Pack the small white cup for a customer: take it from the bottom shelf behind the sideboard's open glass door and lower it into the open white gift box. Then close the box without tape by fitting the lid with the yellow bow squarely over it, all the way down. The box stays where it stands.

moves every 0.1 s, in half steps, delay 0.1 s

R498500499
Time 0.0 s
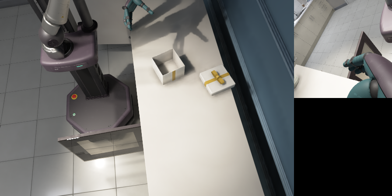C563 R473711456548530417413528460096t515488623i521606624m504606625r487607622l472604602e412649465

hold
Ri501500500r500489501l500498501
Ri502500500m501500500r500458494l502476507
R497498498m502500500r502437467l506446496
Rm502500500r503452448l507440467
Ri501500500l505464455
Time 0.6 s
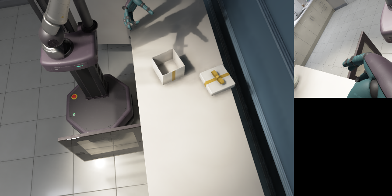C563 R473711456548530417413528460096t515488623i523606624m506606625r489542589l477547595e412649465

Rl501491467
Rl500501485
Rt500501500i500499500m500499500r500500495
R498502493499496502500t500505501i500492501m500495500l500501497
R497506483498492506500
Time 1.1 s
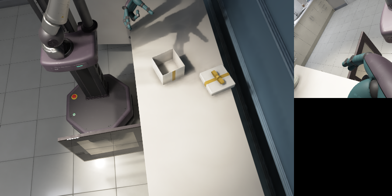C563 R473711456548530418413527460096t515490623i524602625m506604625r490540567l479539560e412649465

R497512470496484512500t500506501m500495500
R498518456494478518500t500503501m500499500
R496524445493470522500t500507501i500497500m500497500r500500499l501500499
R496528435493466527500t500501500i500501500m501500500r500501500l501500500
R497532430491464528500t500504500i500499500m500498500
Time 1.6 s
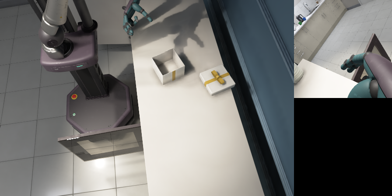C563 R473715448557534425418515445085t515498625i524596625m506599625r490540566l479539559e409646461

R498532429490462530500t500498499i500502500
R498532429490462530500i500501500
R498530429492462531500m500499500
R496530428492462531500t500499500
R498530429490462530500
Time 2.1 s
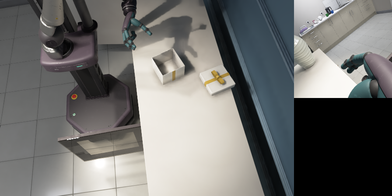C563 R474722433567543439435494424087t515496624i524598625m506598625r490541566l479539559e403643455

R498530429490462530500
R497530430490462530500
R498530429490464530500
R498530429490464530500
R498530429490464530500
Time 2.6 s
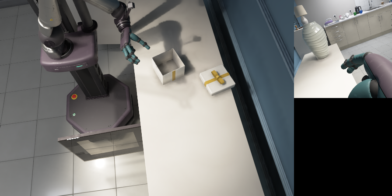C563 R474729419571554455461476411087t515496624i524598625m506598625r490541566l479539559e397640450

R497532430490462530500
R495532432490462530500
R497534433489462529500
R496536435489462529500
R493538435489462529500
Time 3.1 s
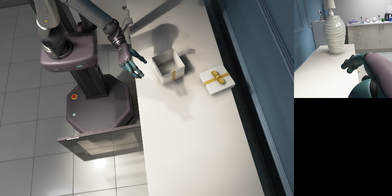C563 R474737405568567469493464407087t515496624i524598625m506598625r490541566l479539559e394639445

R491540438488462526500
R488544442487460525500
R486546445487460525500
R484550448484460525500
R481552451482460524500e529518454
